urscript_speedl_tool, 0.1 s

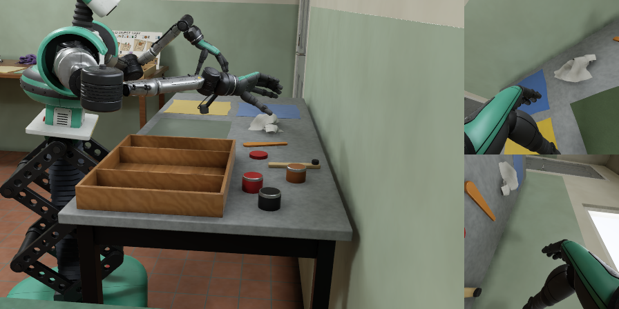R 130 294 1388, 88 46 -8, 23 -28 93, 96, tips 15 -12 123, 21 106 124, 4 106 125, -13 107 122, -28 104 102. L -77 291 1923, 0 100 0, -99 0 -17, 96, tips 15 12 123, 21 -106 124, 4 -106 125, -12 -107 122, -28 -104 102. Base. Camera 1325, 1 32 95, 100 -3 0

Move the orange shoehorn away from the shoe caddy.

speedl(in_tool([0.065, -0.108, 0.033, 0.44, 0.68, 0.67]), a=5) # right
rq_move(0) # right
set_thumb([0.000, 0.000, 0.000]) # right
set_index([0.000, 0.000, 0.000]) # right
set_middle([0.000, 0.000, 0.000]) # right
set_ring([0.000, 0.000, 0.000]) # right
set_little([0.000, 0.000, 0.000]) # right
speedl(in_tool([0.000, 0.000, 0.000, 0.00, 0.00, 0.00]), a=5) # left
rq_move(0) # left
set_thumb([0.000, 0.000, 0.000]) # left
set_index([0.000, 0.000, 0.000]) # left
set_middle([0.000, 0.000, 0.000]) # left
set_ring([0.000, 0.000, 0.000]) # left
set_little([0.000, 0.000, 0.000]) # left
set_base([0.000, 0.000, 0.00])
